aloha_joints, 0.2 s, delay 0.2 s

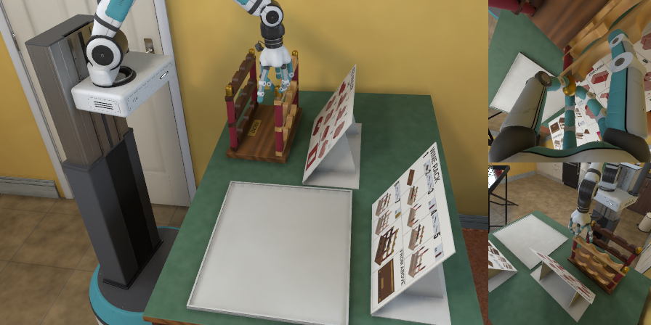R joints -24 26 103 -3 47 26, 561 213 299, 7 -2 -100, 100 -1 7, 17, tips 0 -16 145, 89 -29 145, 10 14 146, -10 14 146, -90 -29 145. Torso joints 862. Base. Camera 1048 -1117 1043, -35 72 -60, 92 38 -7
[-0.419, 0.460, 1.801, -0.054, 0.826, 0.461, 0.11, 0.000, -0.016, 0.145, 0.089, -0.029, 0.145, 0.010, 0.014, 0.146, -0.010, 0.014, 0.146, -0.090, -0.029, 0.145, 0.862, 0.000, 0.000, 0.000]

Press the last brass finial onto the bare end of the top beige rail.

[-0.417, 0.482, 1.807, -0.055, 0.797, 0.461, 0.02, 0.000, 0.015, 0.122, 0.090, -0.029, 0.145, -0.008, -0.011, 0.125, 0.009, -0.010, 0.123, -0.089, -0.028, 0.145, 0.862, 0.000, 0.000, 0.000]
